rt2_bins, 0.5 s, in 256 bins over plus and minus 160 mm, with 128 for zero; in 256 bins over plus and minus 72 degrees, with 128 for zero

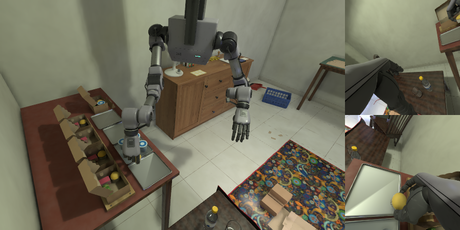R 672 -126 888, -19 -14 -97, 88 41 -23, 23, tips 15 20 125, 23 73 126, 5 43 70, -11 40 63, -27 38 57. L 419 341 957, 18 0 -98, -98 0 -18, 96, tips 15 12 123, 26 -105 124, 5 -106 125, -16 -106 122, -40 -102 103. Base. Camera 1194 166 1583, -79 -18 -59, -25 97 5

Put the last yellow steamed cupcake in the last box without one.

0 97 31 150 129 128 128 205 128 128 128 128 128 128 128 128 128 128 128 128 128 128 128 128 128 128 128 128 128 0 128 128 128 128 128 128 128 128 128 128 128 128 128 128 128 128 128 128
